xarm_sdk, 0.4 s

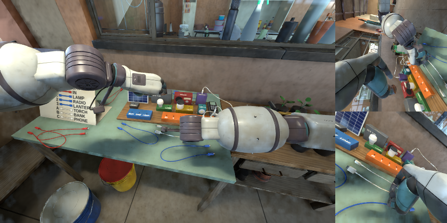R 641 -29 42, 4 -1 -100, 99 -15 4, 0, tips 24 46 133, 28 63 135, 9 56 80. L 647 117 306, 73 -6 -68, -5 99 -13, 11, tips 22 -36 153, 24 -81 155, 9 -54 92. Base. Camera 232 11 576, 74 10 -66, 14 -99 0
right.set_servo_cartesian([640.6, -29.5, 41.6, 177.8, 0.3, 81.6])
right.set_gripper_position(0)
right.move_thumb(23.8, 46.5, 133.0)
right.move_index(28.1, 63.3, 134.8)
right.move_middle(8.9, 55.6, 79.6)
left.set_servo_cartesian([647.3, 117.3, 306.0, -169.0, 45.8, -169.3])
left.set_gripper_position(80)
left.move_thumb(21.7, -35.8, 153.0)
left.move_index(23.6, -80.8, 154.7)
left.move_middle(8.9, -54.0, 92.5)
base.move(0.0, 0.0, 0.0)

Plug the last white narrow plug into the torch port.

right.set_servo_cartesian([643.2, -29.0, 91.4, 177.8, 0.3, 81.6])
right.set_gripper_position(1)
right.move_thumb(24.8, 50.4, 131.1)
right.move_index(29.0, 60.7, 132.8)
right.move_middle(9.0, 55.8, 79.3)
left.set_servo_cartesian([646.9, 117.4, 306.1, -169.0, 45.8, -169.3])
left.set_gripper_position(82)
left.move_index(23.2, -81.1, 154.7)
left.move_middle(8.9, -54.0, 92.6)
base.move(0.1, 0.1, 0.0)
